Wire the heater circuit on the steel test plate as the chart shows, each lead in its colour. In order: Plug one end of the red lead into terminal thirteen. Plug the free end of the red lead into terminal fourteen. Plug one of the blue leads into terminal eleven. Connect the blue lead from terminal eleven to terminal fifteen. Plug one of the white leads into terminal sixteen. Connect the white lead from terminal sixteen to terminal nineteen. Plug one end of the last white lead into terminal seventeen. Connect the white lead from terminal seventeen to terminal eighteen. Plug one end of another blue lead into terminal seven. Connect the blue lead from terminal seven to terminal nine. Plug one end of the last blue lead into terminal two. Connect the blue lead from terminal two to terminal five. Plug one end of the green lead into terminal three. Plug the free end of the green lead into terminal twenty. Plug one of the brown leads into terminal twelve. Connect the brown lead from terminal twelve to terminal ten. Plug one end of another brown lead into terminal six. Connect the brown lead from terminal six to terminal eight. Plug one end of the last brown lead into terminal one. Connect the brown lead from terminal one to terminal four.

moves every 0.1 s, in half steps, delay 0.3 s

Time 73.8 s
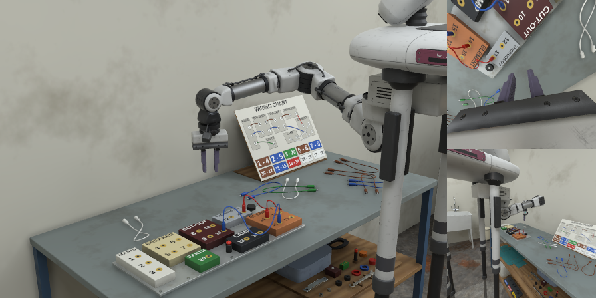C518 R483656659498599514402501481026e562585689

R398564496544476517500e423540429
R396556496544474519500e429540425
R396550496542474519500e437544425
R400548498538476521500e447548429
R412548499534478519500
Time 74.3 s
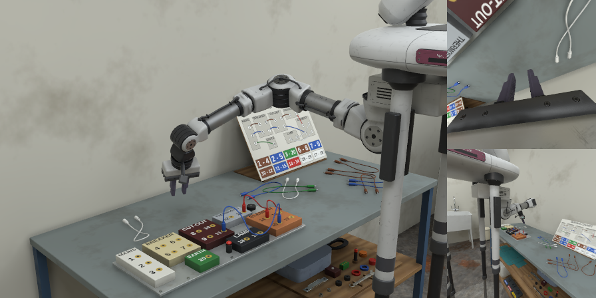C518 R456672658481587546408500461026e541594670

R438546501526484514500
R464540503516488510500
R484528504
R496512504502498502500
hold
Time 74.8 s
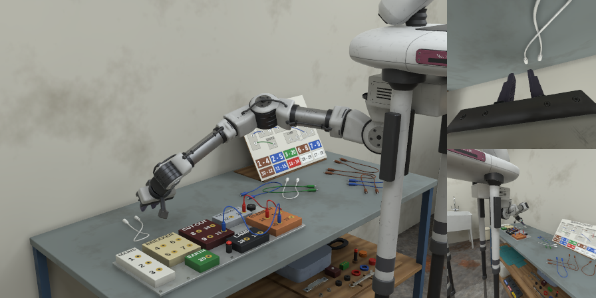C518 R433682656459566563416500445026e531606656

hold
hold
hold
R500504502
hold
hold
